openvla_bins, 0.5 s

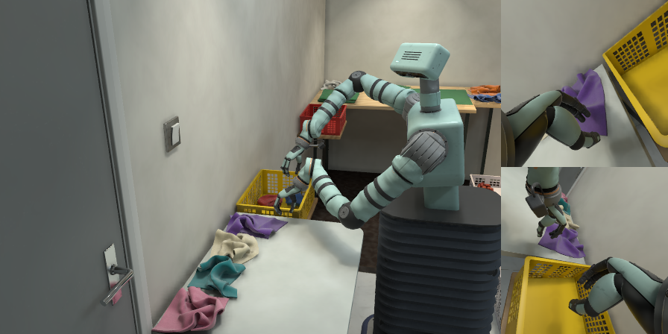R 175 25 2014, -1 94 34, -89 14 -44, 29, tips 12 19 105, 18 60 105, 3 60 105. L 136 170 1862, 1 93 36, 100 -4 7, 28, tips 13 -19 105, 18 -60 105, 3 -60 105. Base. Camera 997, -3 -93 -36

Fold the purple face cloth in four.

128 128 128 128 128 128 93 128 128 128 128 128 128 128 128 128 119 144 133 129 121 125 90 128 128 128 128 128 128 128 128 128 128 128 128
